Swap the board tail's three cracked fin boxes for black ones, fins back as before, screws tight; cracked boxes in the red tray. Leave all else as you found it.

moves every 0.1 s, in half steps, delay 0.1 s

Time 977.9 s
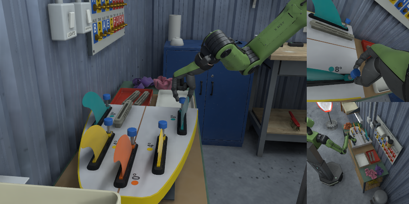C522 R528584470500600500418500558009t510530624i520563625m507545570r490542562e593560511

Ri497489497
Rt503499500i497501500
Rt501497500i498503500
Rt501495500i499505500
Rt498497500i503503500
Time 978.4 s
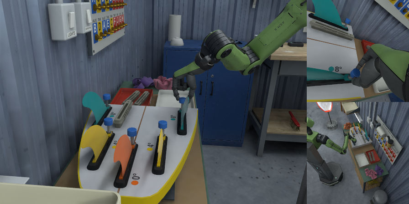C522 R528584470500600500418500558015t514526624i515567626m507545570r490542562e593560511

Rt492500500i509500500
Rt487504500i513496500
Rt486507500i512493500
Rt493508499i507493499
Rt501510499i499491498
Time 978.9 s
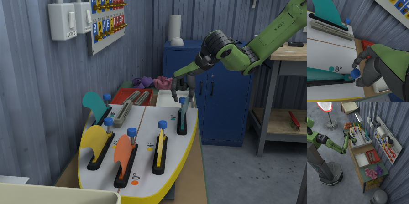C522 R528584470500600500418500558010t499529625i530563626m507545570r490542562e593560511

Rt508511499i495489497
Rt509510499i494489497
Rt509506500i495492498
Rt509505500i494492498
Rt510505499i494493497
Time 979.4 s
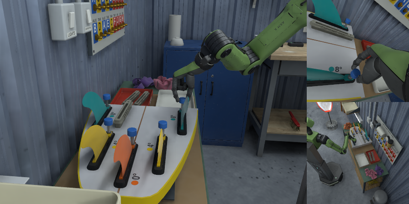C522 R528584470500600500418500558002t502535624i528559626m507545570r490542562e593560511

Rt511506498i494492496
Rt511507497i493492496
Rt512508497
Rt511509497i494490497
Rt510510497i496490497
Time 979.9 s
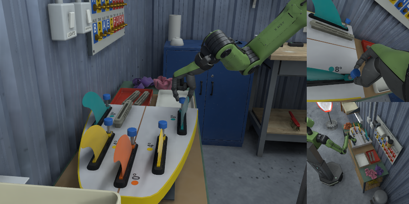C522 R528584470500600500418500558010t511529624i519563626m507545570r490542562e593560511

Rt508511497
Rt503508498i500492498
Rt502500499i500500499
Rt501495500i499505500
hold
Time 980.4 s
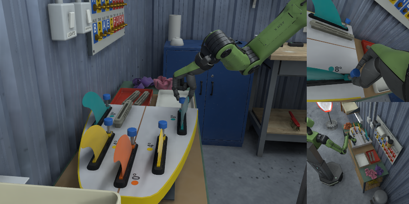C522 R528584470500600500418500558012t514527624i515565625m507545570r490542562e593560511

Ri500503500
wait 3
Rm500500502r500499501
Rt500501500i500501500m499499504r500499504
hold
Rt500505500i500496500
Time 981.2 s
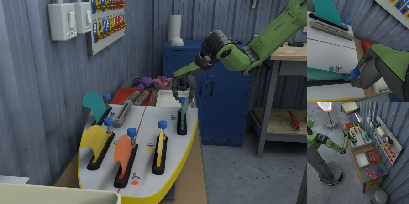C522 R528584470500600500418500558018t515524624i515569625m507544572r490541564e593560511

Rm500500501
Rt500504500i500496500
Rt500499500i500496500
Rt500501500i500499500
Rt500505499i500495499m500500499r500500499
Rt501506499m500500497r500500497
Rt500504499i500496499
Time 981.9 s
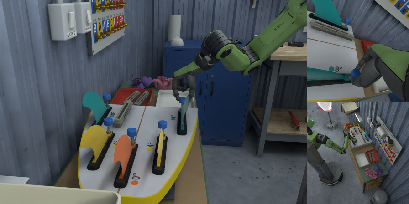C522 R528584470500600500418500558012t515528624i515565625m506544573r490541566e593560511

Rt501505499i501495499m500500497r500500497
Rm500500497r500500497
Rt501506499m500500497
Rt500506499r500501498
Rm500500498
Ri500494499r500501499
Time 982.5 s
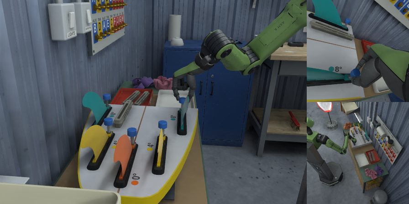C522 R528584470500600500418500558011t515528624i516565626m506544567r490542560e593560511

Ri500494498r500500499
Rt501506498r500500499
Rt501507498i501494498m500500499r500500499
hold
Rr500500499
Rm500501499
Ri501493499r500501499
Rt500508498i501493498
Rm500500499
Rr500500499
Ri501492498m500500499
hold
Rt501506498i501494498m500500501r500500501
Rt500496500i500504500m500500503r500500502
Rt498495500i501505500r500499503
